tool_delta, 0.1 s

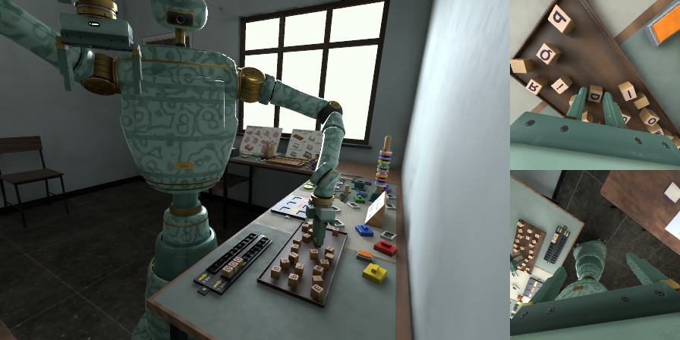R -305 -32 517, 0 100 0, -96 0 -27, 110. L 222 404 721, 0 100 2, 13 2 -99, 31. Base. Camera 437, 1 24 97, 100 -4 0

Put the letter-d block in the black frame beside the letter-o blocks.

R500500500 L500500506500500500500 B500500500
